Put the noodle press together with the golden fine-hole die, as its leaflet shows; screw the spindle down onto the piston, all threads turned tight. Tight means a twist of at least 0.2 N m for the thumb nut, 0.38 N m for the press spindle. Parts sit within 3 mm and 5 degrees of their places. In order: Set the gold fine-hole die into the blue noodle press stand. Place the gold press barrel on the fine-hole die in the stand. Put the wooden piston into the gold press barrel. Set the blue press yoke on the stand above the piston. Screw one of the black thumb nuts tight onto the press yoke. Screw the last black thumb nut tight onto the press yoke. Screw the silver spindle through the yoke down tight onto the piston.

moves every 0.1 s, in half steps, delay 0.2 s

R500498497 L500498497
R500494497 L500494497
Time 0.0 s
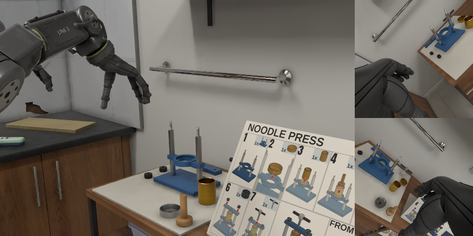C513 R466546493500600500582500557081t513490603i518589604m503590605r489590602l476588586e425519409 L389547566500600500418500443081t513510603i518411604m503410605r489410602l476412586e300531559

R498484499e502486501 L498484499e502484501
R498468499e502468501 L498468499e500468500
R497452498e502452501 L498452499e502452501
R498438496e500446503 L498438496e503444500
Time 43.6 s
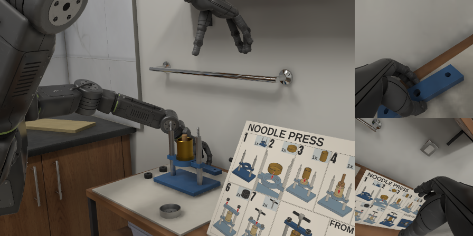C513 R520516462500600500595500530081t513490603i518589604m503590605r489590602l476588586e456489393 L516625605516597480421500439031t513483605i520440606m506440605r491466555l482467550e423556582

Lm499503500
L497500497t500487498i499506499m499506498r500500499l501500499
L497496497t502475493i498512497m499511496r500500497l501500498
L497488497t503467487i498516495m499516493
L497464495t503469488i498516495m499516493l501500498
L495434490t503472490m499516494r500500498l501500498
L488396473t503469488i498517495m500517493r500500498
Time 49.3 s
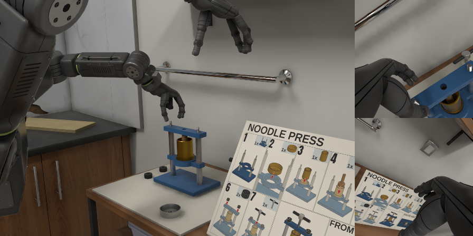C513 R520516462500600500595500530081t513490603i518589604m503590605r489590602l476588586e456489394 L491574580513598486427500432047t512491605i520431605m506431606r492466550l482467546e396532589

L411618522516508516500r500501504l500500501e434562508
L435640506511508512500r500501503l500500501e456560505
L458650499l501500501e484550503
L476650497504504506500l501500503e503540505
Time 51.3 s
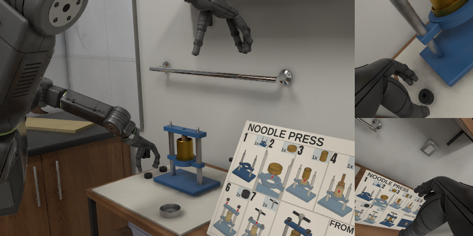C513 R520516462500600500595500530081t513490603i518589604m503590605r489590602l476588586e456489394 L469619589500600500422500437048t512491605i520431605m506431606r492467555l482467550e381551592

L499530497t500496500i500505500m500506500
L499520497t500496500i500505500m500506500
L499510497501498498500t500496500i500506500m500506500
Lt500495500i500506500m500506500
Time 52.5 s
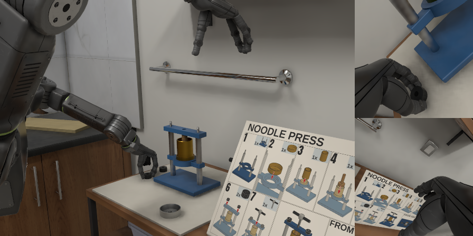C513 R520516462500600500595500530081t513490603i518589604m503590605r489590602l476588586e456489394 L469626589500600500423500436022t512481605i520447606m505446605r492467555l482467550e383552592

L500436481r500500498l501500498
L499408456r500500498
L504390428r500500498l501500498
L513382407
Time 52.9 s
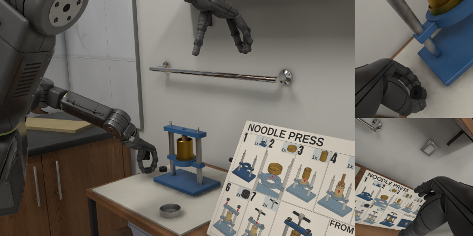C513 R520516462500600500595500530081t513490603i518589604m503590605r489590602l476588586e456489394 L469619588500600500423500436020t513479604i520447605m505446605r492466552l482467547e382551592

L525380401499498502500r500500498l500500498e558452497
L542382407499496502500e582440493
L560382416e598414481
L581386431500496500500t501488497r499499499l500499498e605394466
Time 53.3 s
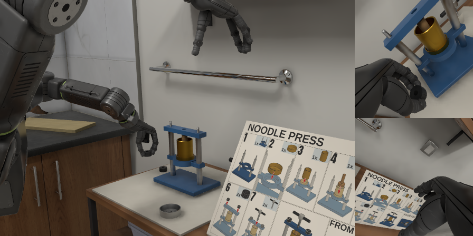C513 R520516462500600500595500530081t513490603i518589604m503590605r489590602l476588586e456489394 L473597571500600500424500436020t513479604i520447605m505446606r492467549l483467545e388544592

L597390447500496500500e606372446
L615402463500494500500e605382433
L626416475r500499499l500499499e607412429
L625444483e603452434
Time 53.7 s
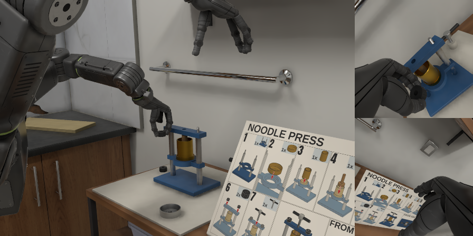C513 R520516462500600500595500530081t513490603i518589604m503590605r489590602l476588586e456489394 L486580562500600500425500434020t513479604i520447605m505446606r491466548l482466543e402530587

L616472491
L583500497
L551516499
L519518500r500499499
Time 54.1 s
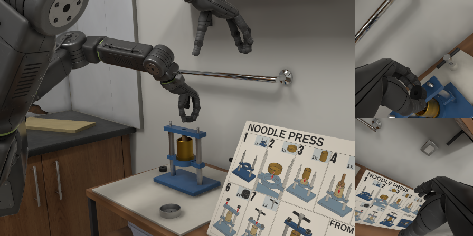C513 R520516462500600500595500530081t513490603i518589604m503590605r489590602l476588586e456489394 L507571559499600500426499433020t513479604i520447605m505446606r492465548l482465543e419518576

L504512501
hold
hold
hold
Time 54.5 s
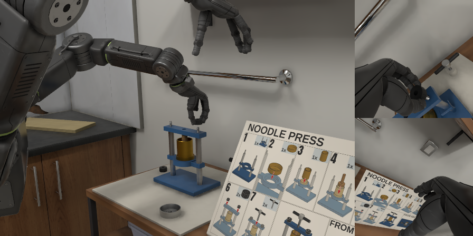C513 R520516462500600500595500530081t513490603i518589604m503590605r489590602l476588586e456489394 L512573559500600500426500433020t513479604i520447605m505446606r492464547l482465543e424520573

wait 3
L496500499
hold
L496500499500498500500
hold
hold
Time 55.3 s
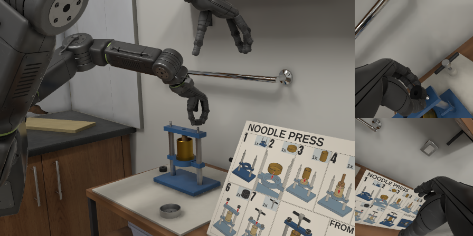C513 R520516462500600500595500530081t513490603i518589604m503590605r489590602l476588586e456489394 L512574559500600500426500433020t513479604i520447605m505446606r492464547l482465543e424520573

L498498499
L498500499
L501504498502500501500
L501510498
L501512498
L499512497
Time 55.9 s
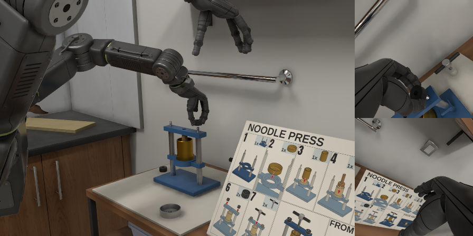C513 R520516462500600500595500530081t513490603i518589604m503590605r489590602l476588586e456489394 L512574559500600500427500432020t513479604i520447605m505446606r492464547l482465543e424520573

L498512499
L498512499
L498512499
L499510497
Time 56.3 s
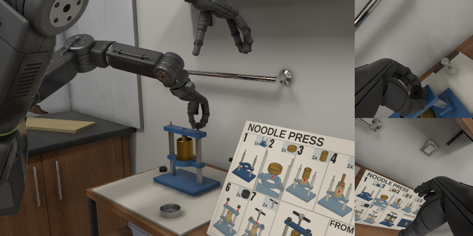C513 R520516462500600500595500530081t513490603i518589604m503590605r489590602l476588586e456489394 L512577559500600501427500432020t513479604i520447605m505446606r492464547l482465543e425521573

L497508497
hold
L498502499
hold
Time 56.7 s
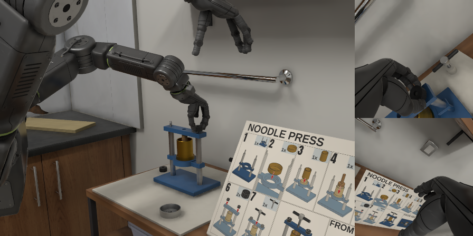C513 R520516462500600500595500530081t513490603i518589604m503590605r489590602l476588586e456489394 L512579559500600501427500432020t512479604i520447605m505446605r492464547l482465543e426522573

L498498499
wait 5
L499500497t502489498
L499502497t501496499i499502499m500502499
Lt500501500i500499500m500499500
Lt500501500
L498500499t500502500i500498500m500498500
L497498497t500502500i500498500m500498500
L493496489500504500500t500504500i500495500m500495500
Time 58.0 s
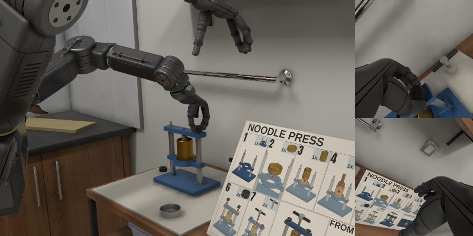C513 R520516462500600500595500530081t513490603i518589604m503590605r489590602l476588586e456489394 L512579559500600501427500432024t512481604i520446605m505445606r492464547l482465543e426522573

L488494477500508500500t500509500i500489500m500489500r500502502l500501501
L487496460498510499500t500511500i500486500m500486500r500502505l500502504
L487498448498512499500t500507500m500488499r500501504l500501503
L484498446498512499500m500493499r500500503l500501505
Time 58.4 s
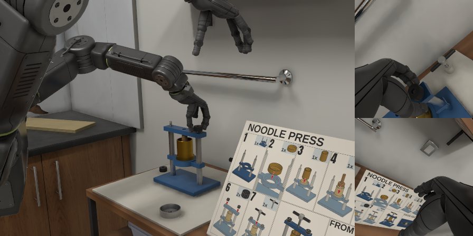C513 R520516462500600500595500530081t513490603i518589604m503590605r489590602l476588586e456489394 L511578557500600501425500434038t512487605i520437605m505436606r492465548l482466543e425522573

L472498457500512500500r500499503
L456498480500512500500m500503499r500500503l501500503
L442498505500510500500m500505499
L438500535500508500500m499507500r500500502l500500501e440506537
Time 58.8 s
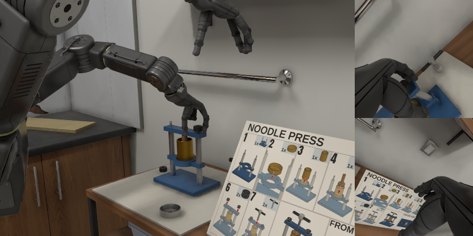C513 R520516462500600500595501530081t513490603i518589604m503590605r489590602l476588586e456489394 L508578548500600500420500440054t512492604i520430605m506423605r492466553l482467548e425521573

L446500558m497507500e440510536
L474502569m496503501r500500501e459510525
L508502561m498501501
L536500531m499500500
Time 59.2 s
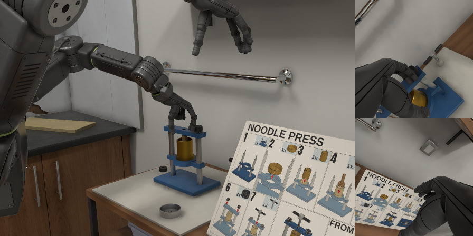C513 R520516462500600500595500530081t513490603i518589604m503590605r489590602l476588586e456489394 L498578555500600500417501444050t512492604i520430605m506430605r492466555l482467550e414523580

L549498499m500499500
L548498469
L541496450
L528498438
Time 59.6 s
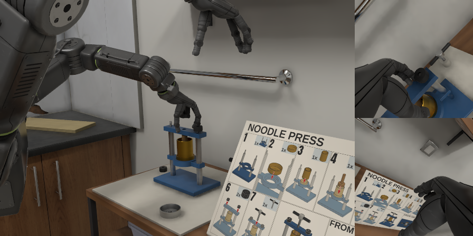C513 R520516462500600500595500530081t513490603i518589604m503590605r489590602l476588586e456489394 L504579559499600500418500443050t512492604i518429605m505430605r492466555l482467550e416523579

L509498440
L481498454
L458498474m501508500e481490507
L442498503m500509500
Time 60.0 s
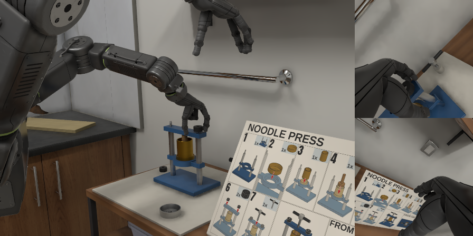C513 R520516462500600500595500530081t513490603i518589604m503590605r489590602l476588586e456489394 L509579551500600500418500443054t512492604i520429605m505423605r492466555l482467550e424522575

L440498531
L453500556m498505499
L474502567
L508502553m499499500
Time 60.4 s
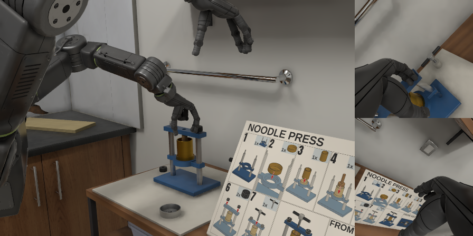C513 R520516461500600500595500530081t513490603i518589604m503590605r489590602l476588586e456489393 L501578551501600500417501444049t512492604i520429605m506432605r492466555l482467550e418521577

L533500527i500499500m500497501
L548498494m500496501e543494478
L549496472e552488468
L541498450
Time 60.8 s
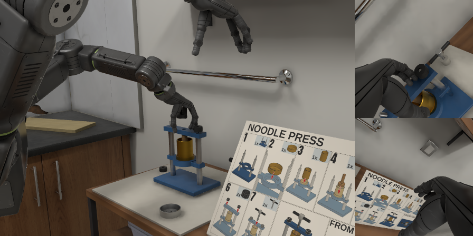C513 R520516462500600500595500530081t513490603i518589604m503590605r489590602l476588586e456489394 L502579560500600500418500443049t512492604i520430605m505431605r492466555l482467550e414524581

L531498436i502502500
L505498439i502505500
L482496452m501506499
L457498478i500501500m501508499
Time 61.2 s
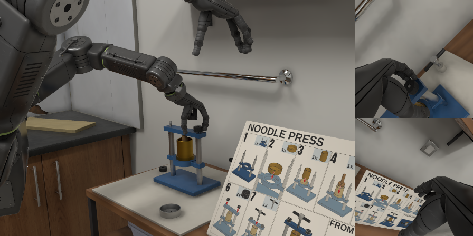C513 R520516462500600500595500530081t513490603i518589604m503590605r489590602l476588586e456489394 L509579553500600500418500443054t512492604i520428605m504423606r492466555l482467550e422522575

L444498503i499500500m500509499
L443498534m499508499e449502530
L451500556
L477502566
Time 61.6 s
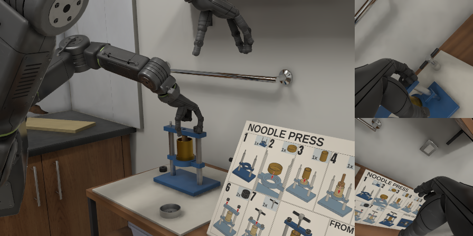C513 R520516461500600500595500530081t513490603i518589604m503590605r489590602l476588586e456489393 L502578549501600500417501444049t512492604i520430605m507433605r492466555l482467550e419521577

L507502557m499498500
L533500529m500497501
L547500498m500497501
L548498469
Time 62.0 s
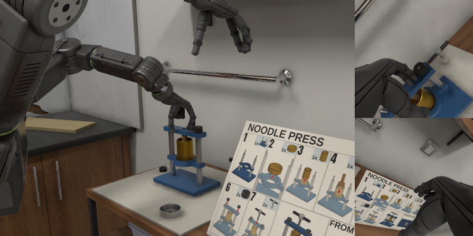C513 R520516462500600500595500530081t513490603i518589604m503590605r489590602l476588586e456489394 L500579559500600500418500443049t512492604i520430605m505432604r492466555l482467550e413523581

L543498451m500499500
L528498438i502501500m500499500e544486468
L507498437i502504501
L480496452
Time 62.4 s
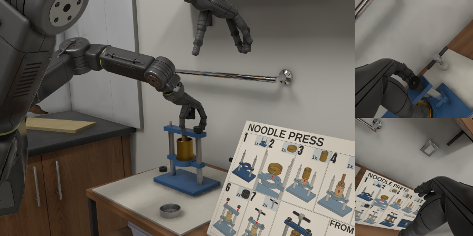C513 R520516463500600500595500530081t513490603i518589604m503590605r489590602l476588586e456489394 L508579556500600500418500443053t512492604i519426605m505427606r492466555l482467550e421523577

L458496474m501507499
L444498505m500507499
L442500532m499507499
L453502556m498505500
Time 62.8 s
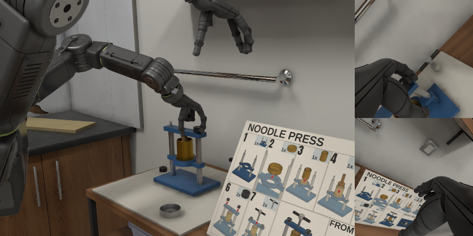C513 R520516461500600500595500530081t513490603i518589604m503590605r489590602l476588586e456489393 L506579548500600500417500444052t512492604i520429606m507426605r492466555l482467550e423521575

L474502567e458514526
L508502555m498499501e486508510
L533500529i500499499m499497500e517500493
L547500496
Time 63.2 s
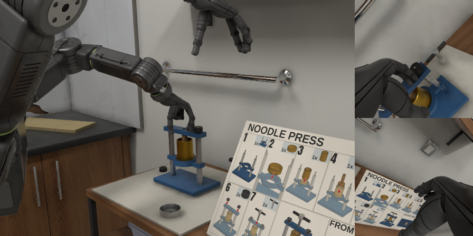C513 R520516462500600500595500530081t513490603i518589604m503590605r489590602l476588586e456489394 L499579558500600500418500443049t512492604i520430606m506432605r492466555l482467550e413523581

L548498475
L536496474i501498500
L520498477
Li502503501
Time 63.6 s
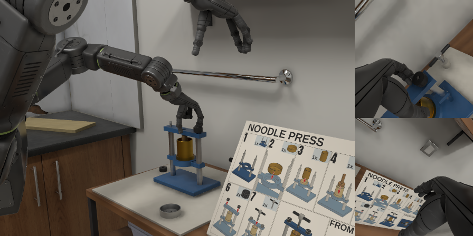C513 R520516463500600500595500530081t513490603i518589604m503590605r489590602l476588586e456489394 L507579558499600500418500443052t512492604i519426605m505430605r492466555l482467550e420522577

Li501503500
Li501503500
L497498495i500503500m501501500
L503496476
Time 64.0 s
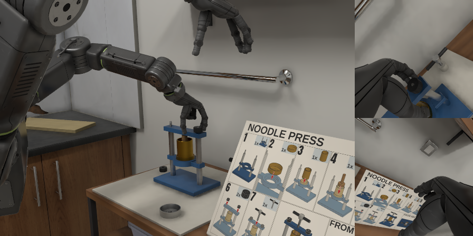C513 R520516462500600500595500530081t513490603i518589604m503590605r489590602l476588586e456489394 L508579556500600500418500443052t512492604i521428605m504428605r492466555l482467550e421522577

L507496458i499503500
L501496450i499503500
L487498456i499500500m502506500
L466498474m501509500
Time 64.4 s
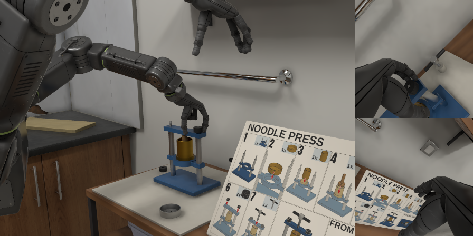C513 R520516462500600500595500530081t513490603i518589604m503590605r489590602l476588586e456489394 L509579553500600500418500443053t512492604i520430605m505423605r492466555l482467550e422522575

L451498495m500510500e470494514
L445498520i500499500
L447500542m499505499
L464502560m498501500
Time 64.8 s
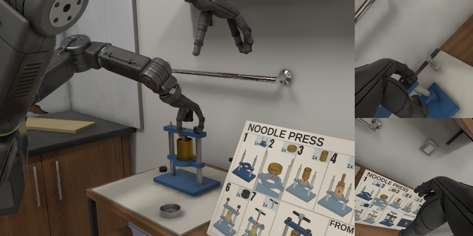C513 R520516461500600500595500530081t513490603i518589604m503590605r489590602l476588586e456489393 L504579548500600500417501444050t512492604i520430605m508430605r492466555l482467550e422521575

L488504563m498499500
L516500543m498497500
L534498517m499496500
L544498489
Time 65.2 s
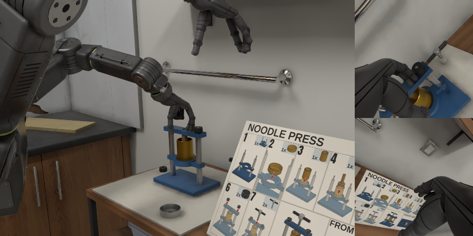C513 R520516462500600500595500530081t513490603i518589604m503590605r489590602l476588586e456489394 L499579558500600500418500443049t512492604i520429605m506433605r492466555l482467550e414523580

L544498474e547490471
L532498472
hold
Li502504500
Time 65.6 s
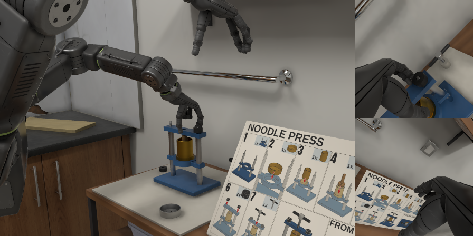C513 R520516463500600500595500530081t513490603i518589604m503590605r489590602l476588586e456489394 L507579558500600500418500443052t512492604i518426605m505430605r492466555l482467550e420522577

L497496495i502504500
Li501504500m501501500
L500498494i500505500
L505498477
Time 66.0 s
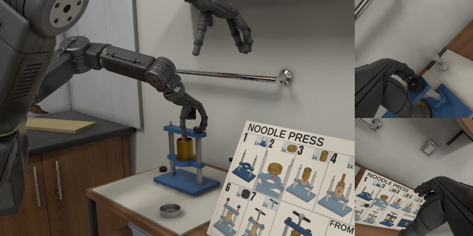C513 R520516462500600500595500530081t513490603i518589604m503590605r489590602l476588586e456489394 L508579556500600500418500443052t512492604i521427605m505428605r492466555l482467550e421522576

L510498457
L501498450i499504500m501503500
L487498454i500501500
L466498474i500498500m501509500
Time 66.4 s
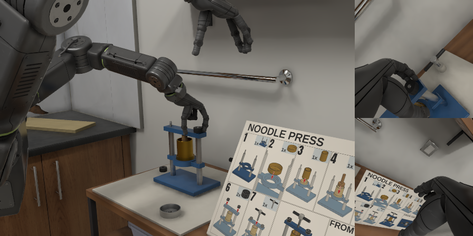C513 R520516462500600500595500530081t513490603i518589604m503590605r489590602l476588586e456489394 L509579553500600500418500443053t512492604i520431605m505423605r492466555l482467550e422522575

L451496495m500509499
L445498520m499507499
L447500542e448504532
L465502558m499501500
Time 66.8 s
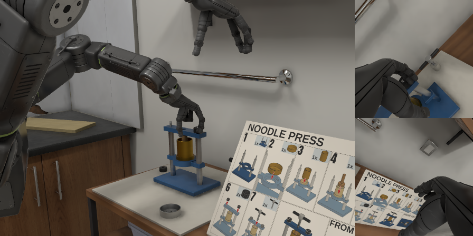C513 R520516461500600500595500530081t513490603i518589604m503590605r489590602l476588586e456489394 L504579548500600500417500444050t512492604i520430605m508431605r492466555l482467550e422521575

L487502561m499498501
L516500543m499496501
L534498517
L545498489m500497500
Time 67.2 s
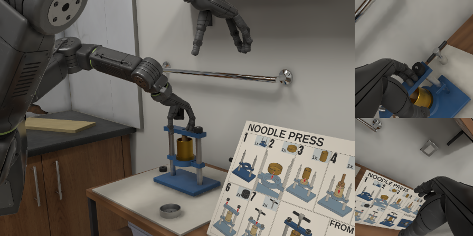C513 R520516462500600500595500530081t513490603i518589604m503590605r489590602l476588586e456489394 L499579558500600500418500443049t512492604i520430605m506433605r492466555l482467550e414522580

L547498477500494500500
L547496484501472498500i501498500
L543494497501444498500e569484449
L528494505501424498500i501502500e568474438
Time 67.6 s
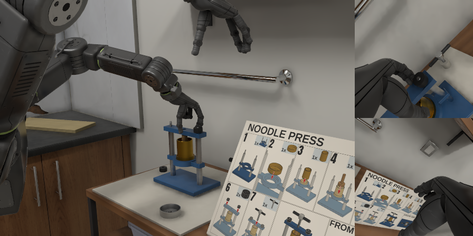C513 R520516463500600500595500530081t513490603i518589604m503590605r489590602l476588586e456489394 L506579558499600500419499441052t512492604i519427605m505429605r492466555l482467550e419523578

L513496504500414500500e564458424
L502498501500412500500e562452413
L498498499503416499500e559456408
L496498499503442499500
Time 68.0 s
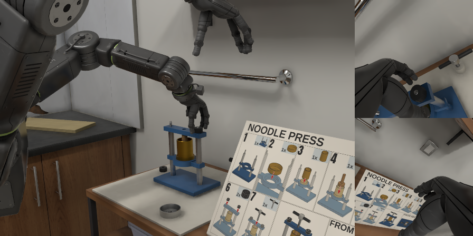C513 R520516462500600500595500530081t513490603i518589604m503590605r489590602l476588586e456489394 L512579559500600499452499413051t512492604i520429605m506429605r492466555l482467550e430519568

hold
hold
L497500501
hold
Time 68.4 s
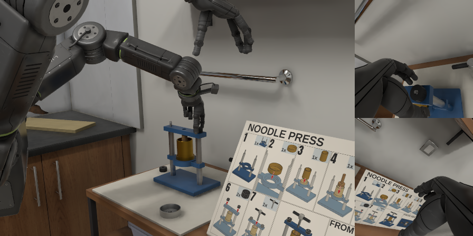C513 R520516462500600500595500530081t513490603i518589604m503590605r489590602l476588586e456489394 L512579558500600500482500402051t512492604i520429605m506429605r492466555l482467550e436513557

Lt500497500i500503500m500503500
Lt500492500i500509500m500508500
L498498499500504500500t500488500i500512500m500512500
L498498499500510500500t500489500i500512500m500512500
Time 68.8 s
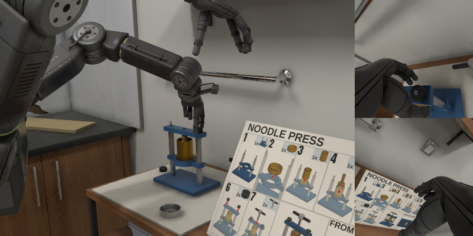C513 R520516462500600500595500530081t513490603i518589604m503590605r489590602l476588586e456489394 L512579559500600500482500402048t512491605i520431605m506431605r492466555l482467550e437513557

L496498501500522500500t500489500i500511500m500511500e489494507
L496498499500546500500t500492500i500505500m500505500
L497498501500572500500t500499500i499500500m500500499
L498500499500590500500t501489496i499506498m499506497r500500499e446522571
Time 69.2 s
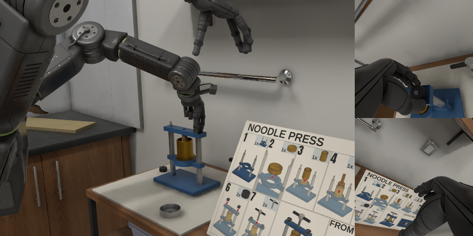C513 R520516462500600500595500530081t513490603i518589604m503590605r489590602l476588586e456489394 L512579559500600500474500404022t512479605i521444606m506444606r492466555l482467550e436513557

L498500499500598500500t502478492i498512496m499512495r500500497l501500498e440550588
L498500499500600500500t503469486i498517494m499516493e440570590
L497498501499600497500t502471487
L497498501499600497500i497516494m500516493r500500498l501500498
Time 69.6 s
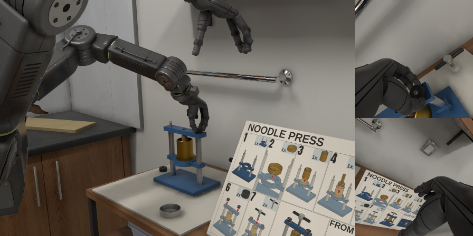C513 R520516462500600500595500530081t513490603i518589604m503590605r489590602l476588586e456489394 L512579558499600500424499435019t514476604i520445605m505445605r492466553l482467548e425518572

L497498501498600499500t501471487r500500498
L497496501500600500500r500500498l500500498
L497498501498598499500
L497498501499592497500t500472488m500515494r500500498l500500498
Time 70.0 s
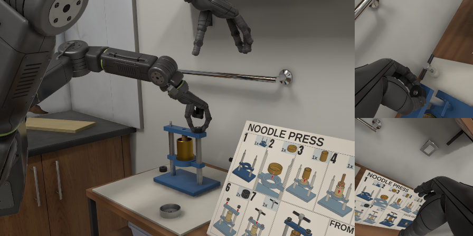C513 R520516462500600500595500530081t513490603i518589604m503590605r489590602l476588586e456489394 L512579558499600500402499482018t514476604i519446605m505445605r492466551l483467546e419525579

L497498501499588497500
L497498501499584497500t497473489i499515495m500514495r500499498l500499498e523536499
L497498501498582499500t496474489m500513494
L498498499498578499500t496475490
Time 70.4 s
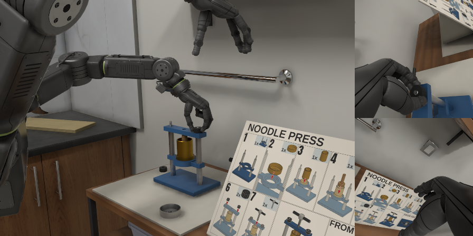C513 R520516462500600500595500530081t513490603i518589604m503590605r489590602l476588586e456489394 L511579558500600501406500535019t516477604i519445605m505446605r492466549l482467544e417533583

L498498499498576499500t496476491i498513496m499513495r499499499l500499499e549522478
L498498499498574499500t496477491m499512495
L498498499500570500500t495478491i497512496
L499498497500562500500t495479493m500511496r500499499
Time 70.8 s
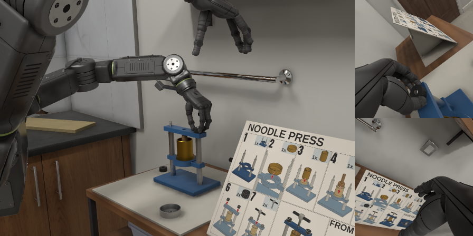C513 R520516462500600500595500530081t513490603i518589604m503590605r489590602l476588586e456489394 L511579559500600500436500577019t515476604i521445605m505445605r491465548l482465543e424539580

L497500497499554502500e551496460
L497500495499548502500t495477491i498515495m500511495e550460449
L496498499502534501500t494477491i499514495e539450456
Lm501510496
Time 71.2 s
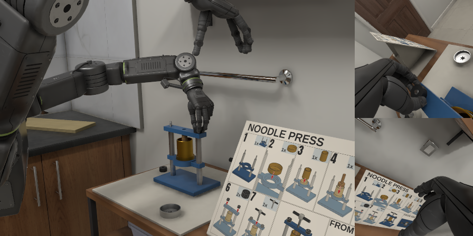C513 R520516462500600500595500530081t513490603i518589604m503590605r489590602l476588586e456489394 L512579559500600499465501594019t515477604i519445605m504447605r492464547l482465543e433538574

Lt493475490i499514495
L496498499500500500500t492475490m501511495
hold
hold
